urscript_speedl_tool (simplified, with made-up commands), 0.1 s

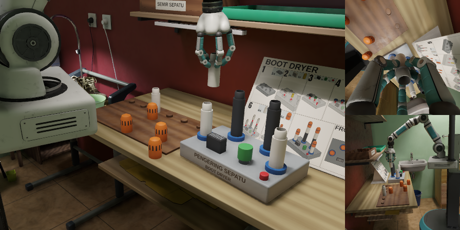R 131 211 976, 10 99 5, 74 -4 -67, 31, tips 0 -23 146, 22 -7 146, 14 19 146, -14 19 146, -22 -7 146. Base. Camera 1254, 0 37 93, 100 -1 0

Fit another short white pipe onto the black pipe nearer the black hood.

speedl(in_tool([-0.007, 0.212, -0.045, -0.01, 0.00, -0.12]), a=5)
rq_move(228)
set_thumb([0.000, 0.000, 0.000])
set_index([0.000, 0.000, 0.000])
set_middle([0.000, 0.000, 0.000])
set_ring([0.000, 0.000, 0.000])
set_little([0.000, 0.000, 0.000])
set_base([0.000, 0.000, 0.00])
